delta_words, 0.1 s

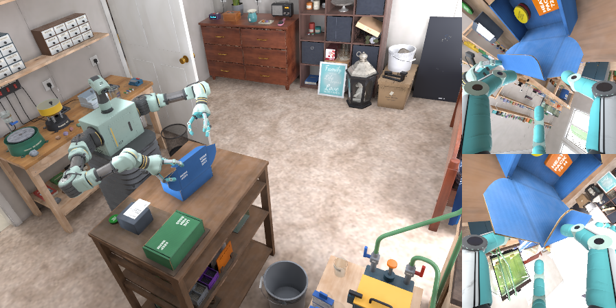R -399 997 1256, 70 63 34, 30 -69 65, 77, tips 0 -47 147, 40 23 147, -40 23 147. L -284 955 1485, -7 62 -78, 49 70 51, 78, tips 0 47 146, 41 -23 147, -40 -23 146. Base. Camera 2053, -8 60 80, 99 13 0

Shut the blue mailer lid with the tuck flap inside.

R right 1 down 1 near 1 tipaway 0 close 1t500500500i500498500m500500500 L right 19 up 6 near 35 tipaway 0i500499500m500499500 B500500500
